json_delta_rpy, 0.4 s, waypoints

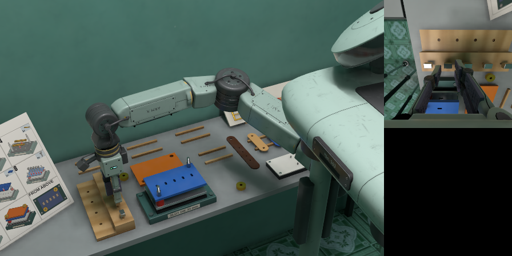R 495 525 865, 0 0 -100, 99 13 0, 30. Base. Camera -557 571 1774, 80 -21 -57, -29 -96 -5

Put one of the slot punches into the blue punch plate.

{"arm": {"position": {"x": -0.5, "y": 1.1, "z": -21.0}}}
